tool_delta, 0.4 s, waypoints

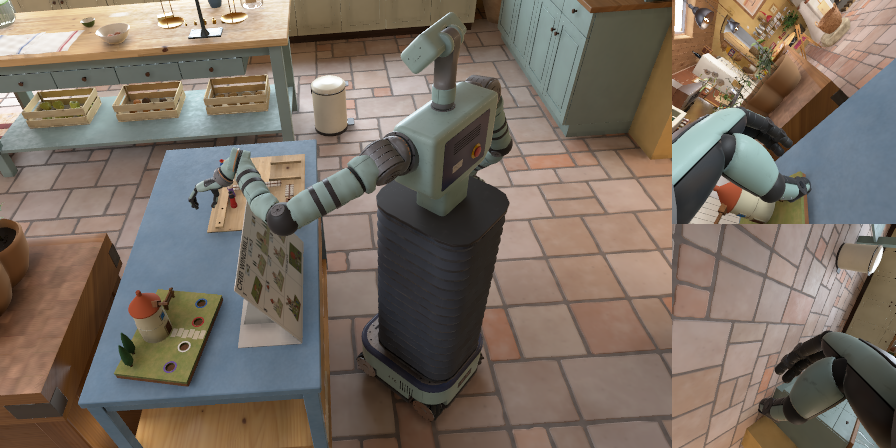R 556 1477 1813, 79 61 11, -40 36 84, 30, tips 13 18 105, 17 61 105, 4 60 106. L -484 1051 1234, -23 97 -7, 95 24 18, 37, tips 13 -15 105, 18 -64 105, 3 -64 105. Base. Camera 2134, -4 68 73, 100 6 0

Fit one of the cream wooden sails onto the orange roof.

R500500501500500500500t500500500i500499500 L604601508500503509501t500501500i500501500m500499500 B500500500
